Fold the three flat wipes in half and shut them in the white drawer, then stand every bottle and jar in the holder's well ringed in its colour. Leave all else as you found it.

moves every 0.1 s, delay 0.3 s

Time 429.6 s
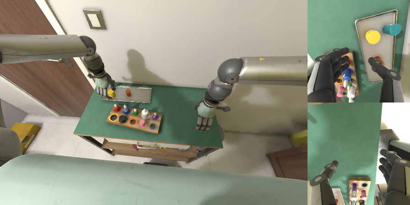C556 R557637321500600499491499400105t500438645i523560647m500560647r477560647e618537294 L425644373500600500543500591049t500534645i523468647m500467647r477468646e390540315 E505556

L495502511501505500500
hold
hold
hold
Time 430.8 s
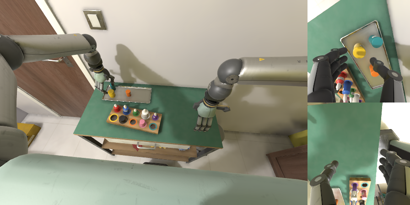C556 R557637321500600499491499400105t500438645i523560647m500560647r477560647e618537294 L420648383500600500557500582056t500538645i523464647m500464647r477464646e396544319 E505556

L501513500
L500513499
L500513499
L500513499
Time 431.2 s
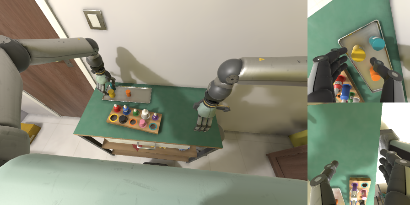C556 R557637321500600499491499400105t500438645i523560647m500560647r477560647e618537294 L420654384500600500557500582056t500538645i523464647m500464647r477464646e398547320 E505556

L500511499
L500508498
L500503499
hold
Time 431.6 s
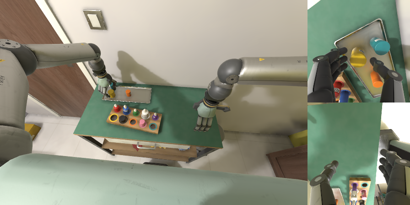C556 R557637321500600499491499400105t500438645i523560647m500560647r477560647e618537294 L420659384500600500557500582056t500538645i523464647m500464647r477464646e399550321 E505556

hold
Lt500498500i500502500m500502500r500502500
Lt500494500i500505500m500505500r500505500
Lt500491500i500509500m500509500r500508500
Lt500495500i500510500m500510500r500510500
Lt500494500i500505500m500505500r500505500
